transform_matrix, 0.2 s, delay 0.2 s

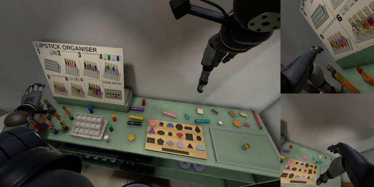R 441 -14 415, 0 0 -100, 100 0 0, 96, tips 15 -12 123, 21 106 124, 4 106 125, -13 107 122, -28 104 102. L 292 667 102, 31 41 -86, -68 -54 -50, 96, tips 15 37 107, 21 -130 107, 4 -130 108, -13 -130 104, -30 -124 85. Base. Camera 121 32 642, 60 27 -75, 41 -91 0
right matrix: 0.000 1.000 0.000 0.441 1.000 0.000 0.000 -0.014 0.000 0.000 -1.000 0.415; gripper: 0.096; thumb: 0.015 -0.012 0.123; index: 0.021 0.106 0.124; middle: 0.004 0.106 0.125; ring: -0.013 0.107 0.122; little: -0.028 0.104 0.102
left matrix: 0.666 -0.677 0.313 0.292 -0.738 -0.538 0.407 0.667 -0.107 -0.502 -0.858 0.102; gripper: 0.096; thumb: 0.015 0.037 0.107; index: 0.021 -0.130 0.107; middle: 0.004 -0.130 0.108; ring: -0.013 -0.130 0.104; little: -0.030 -0.124 0.085
base: 0.000 0.000 0.000

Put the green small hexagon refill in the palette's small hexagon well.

right matrix: 0.000 1.000 0.000 0.441 1.000 0.000 0.000 -0.013 0.000 0.000 -1.000 0.414
left matrix: 0.666 -0.675 0.318 0.291 -0.738 -0.537 0.408 0.667 -0.104 -0.506 -0.856 0.074; ring: -0.013 -0.131 0.104; little: -0.031 -0.125 0.084
